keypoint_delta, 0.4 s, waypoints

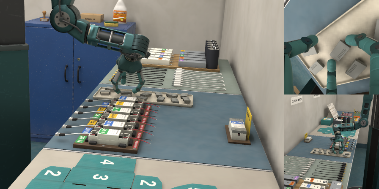R -42 430 1541, -11 93 36, 26 37 -89, 56, tips 0 -36 153, 32 18 153, -31 18 152. Base. Camera 462, 1 28 96, 100 -5 0

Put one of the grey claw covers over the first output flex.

R499505500504506487497495512t500508500i493496500m506497500 B500500500
